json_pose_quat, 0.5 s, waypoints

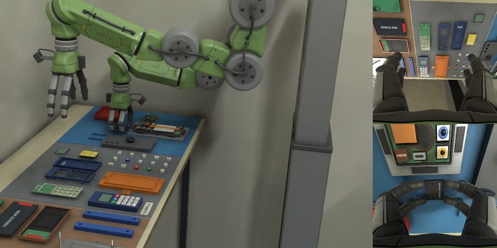R 533 -147 864, 0 0 -100, 0 100 0, 34, tips 18 -26 130, 18 24 130, -18 24 130, -18 -25 130. L 542 284 1110, 0 0 -100, 0 -100 0, 126, tips 18 74 147, 18 -74 147, -18 -74 147, -18 74 147. Base. Camera -27 1606 1616, 17 -92 -37, -98 -20 4
{"right": {"position": [0.533, -0.147, 0.864], "rotation": [0.002, 0.002, 1.000, 0.002], "gripper": 0.034, "thumb": [0.018, -0.026, 0.130], "index": [0.018, 0.024, 0.130], "middle": [-0.018, 0.024, 0.130], "ring": [-0.018, -0.025, 0.130]}, "left": {"position": [0.542, 0.284, 1.110], "rotation": [0.000, -1.000, 0.000, 0.001], "gripper": 0.126, "thumb": [0.018, 0.074, 0.147], "index": [0.018, -0.074, 0.147], "middle": [-0.018, -0.074, 0.147], "ring": [-0.018, 0.074, 0.147]}, "base": [0.000, 0.000, 0.000]}

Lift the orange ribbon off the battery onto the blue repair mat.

{"right": {"position": [0.522, -0.148, 0.895], "gripper": 0.022, "thumb": [0.018, -0.019, 0.130], "index": [0.018, 0.018, 0.130], "middle": [-0.018, 0.018, 0.130], "ring": [-0.018, -0.018, 0.130]}, "left": {"rotation": [0.001, -1.000, 0.000, 0.001]}}
